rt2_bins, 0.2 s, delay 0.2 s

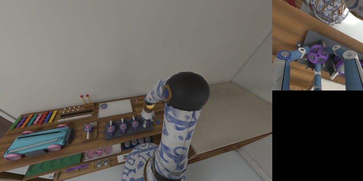R 363 -29 840, -1 1 -100, 9 100 1, 50, tips 0 -32 146, 29 17 146, -30 17 146. Base. Camera 22 132 1486, 73 -17 -66, -22 -98 0

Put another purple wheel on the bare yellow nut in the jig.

0 128 128 125 128 128 128 191 128 128 128 128 128 128 128 128 128 128 128 128
